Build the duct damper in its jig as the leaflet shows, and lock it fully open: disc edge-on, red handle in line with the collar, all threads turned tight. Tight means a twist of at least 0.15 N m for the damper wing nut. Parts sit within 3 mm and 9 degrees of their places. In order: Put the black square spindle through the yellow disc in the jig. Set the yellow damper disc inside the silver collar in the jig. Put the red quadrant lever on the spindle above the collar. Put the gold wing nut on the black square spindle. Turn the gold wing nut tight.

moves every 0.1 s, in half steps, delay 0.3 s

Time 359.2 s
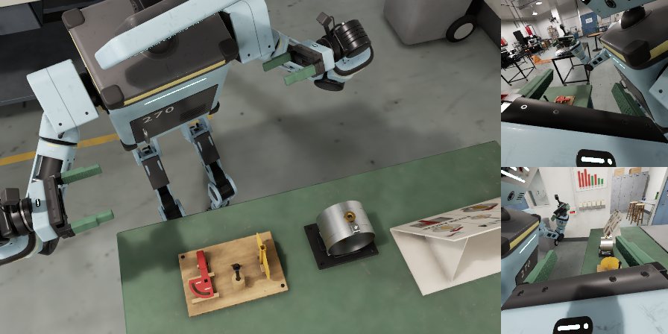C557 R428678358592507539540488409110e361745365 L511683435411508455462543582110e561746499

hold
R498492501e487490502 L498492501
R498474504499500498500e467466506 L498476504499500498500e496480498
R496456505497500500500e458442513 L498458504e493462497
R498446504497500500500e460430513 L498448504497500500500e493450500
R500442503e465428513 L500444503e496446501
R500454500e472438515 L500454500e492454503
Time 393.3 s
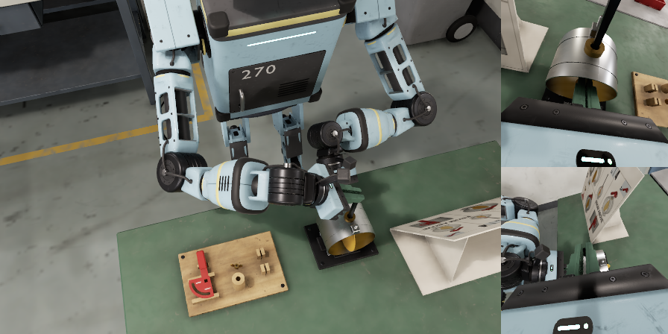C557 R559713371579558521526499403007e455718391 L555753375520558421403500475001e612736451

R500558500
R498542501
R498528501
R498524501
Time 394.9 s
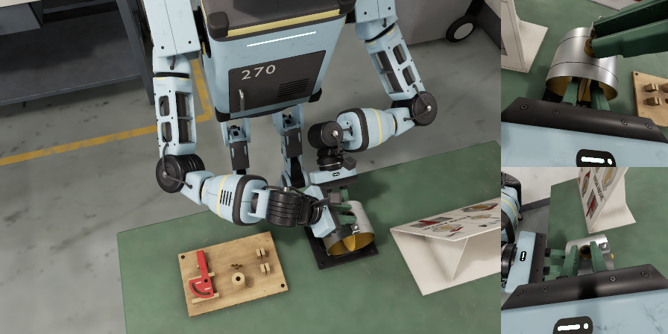C557 R558735371579558521526499403022e452728398 L555753375520558421403500476022e613736451

R492474547507502507500 L488488560
R501490578511506512500 L497492558497508500504
R508508595514508517500e503520515 L517498544493522500500
R513518601514506517503 L530502525488530501505
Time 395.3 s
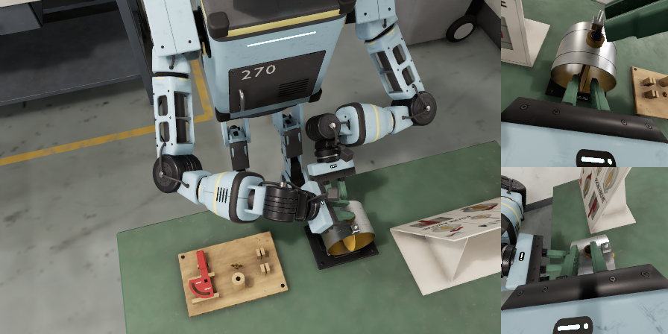C557 R556730373578558521525501403022e450727397 L554751382520558421403501476022e613736453

R512522607513506515500 L535506515486534500500
R502522604511506512500 L535504507486534500505
R492524603506504508500 L532502507488536501500
R477524595500506500503 L529502506490536503505
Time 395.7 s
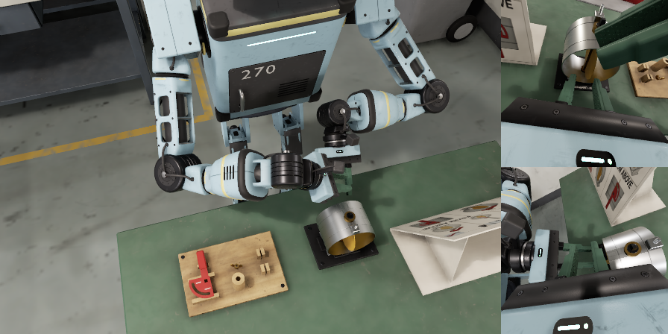C557 R558732394572565523519513403025e450730399 L557751391506553415400499493031e623734462

R448530596498504494500 L543498494488532504500
R423538572494502487505 L543490484492532506507
R419524521488504476500 L531492492497536507500
R418510482486506470500 L522494499495536506508
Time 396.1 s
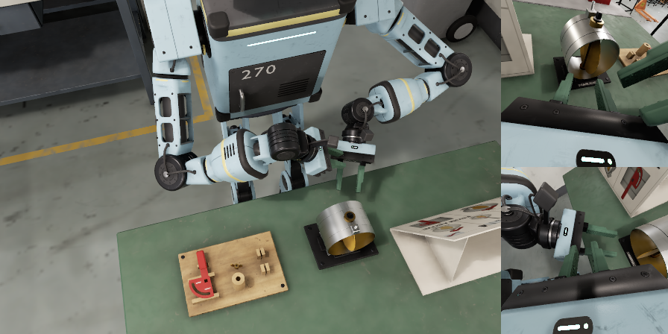C557 R556734412575564517511514402026e448736405 L562753395482544412402501521041e639723477

R419506462487510468500 L519494499495536506500
R418502450490512468500 L518488497495538506510
R417500441492514469500 L514484495495538506500
R416500434494518470504 L509478489495536506511
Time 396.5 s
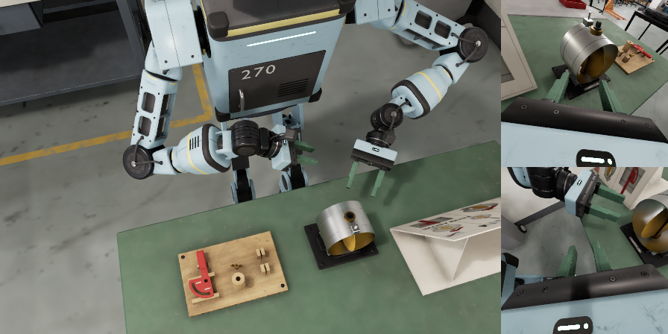C557 R538740416586551510508505400030e424743418 L570751393459538417410500544056e648711487

R417502431496520471500 L507472483495536506500
R415502425499524474500 L510466476495538506511
R414504421502528479500 L511462470496538505500
R420508425505530487500 L514462468498538504510
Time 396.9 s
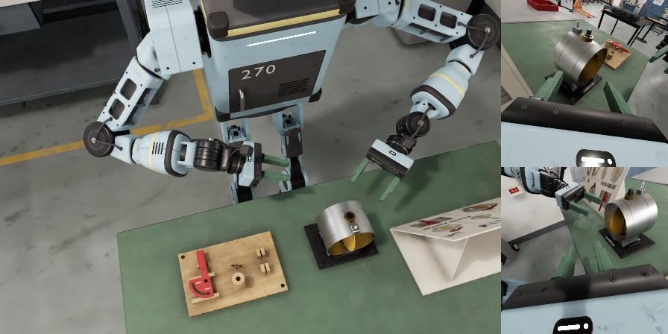C557 R520740404595530497497499400034e398734430 L573747392437533430426499567077e651702488

R422512428507534490500 L520462466498538501500
R427514432508536494503 L525462463499538498508
R434514439510534500500 L529464462498536497500
R449514448510532503500 L530470469499530498503
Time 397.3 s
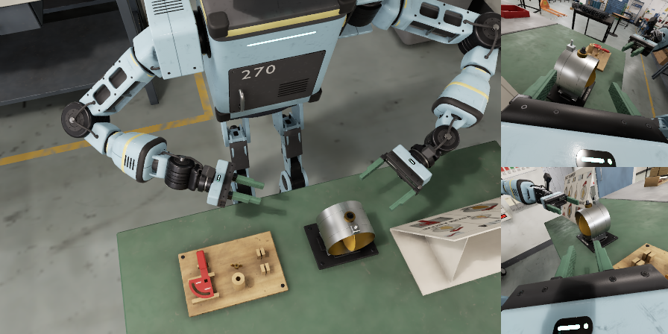C557 R502741387596517477476504403034e384724439 L577739385418529450447498585098e651694478

R463512462510526503500 L521482481499522498500
R468510469508522504500e481422449 L514488488499514498500
R464512469507524507500e488432459 L510490493499510498500
R460516467510530510500e494446467 L507496495500506500500
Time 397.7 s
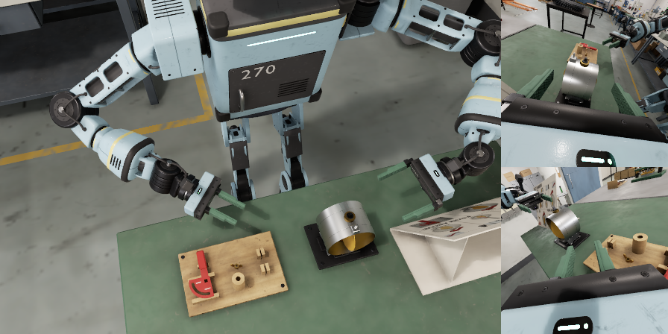C557 R489744374588520456453510412037e379717441 L583732378409531471469499595109e648690466

R457518467511532512500e497462478 L502498496500504500500
R458522468512534514500e500478486
R460518472512532514500
R463518475513532515500
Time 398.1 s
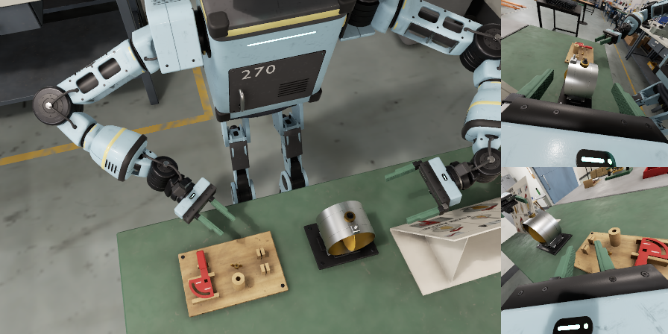C557 R480747366574529439434513426037e376701431 L585731376408531478476500597109e646690461

R466520480513532515503
R467518482512532516500
R468518483512532516500
R470516485512532516500
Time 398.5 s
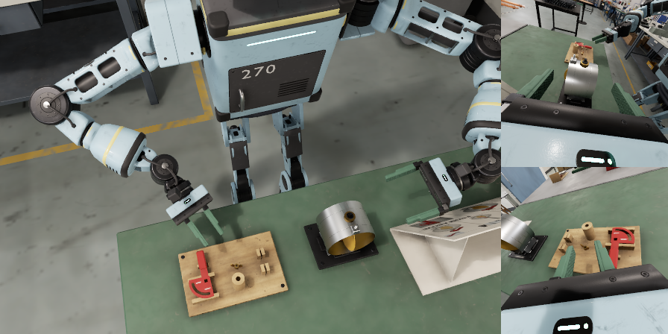C557 R473751361556541428418511443037e376699430 L585731376408531478476500597109e646690461

R474514487512528516500
R479510491509522513500
R487508495506514508500
R493504497502508503500
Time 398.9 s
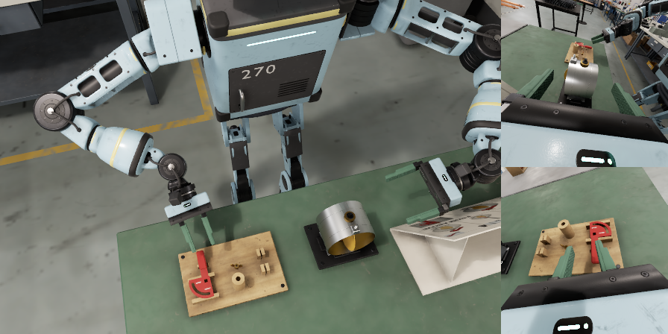C557 R466755357532553421406504465040e379701426 L585731376408531478476500597109e646690461

R496502498501504502500
hold
hold
R503518493500502500494
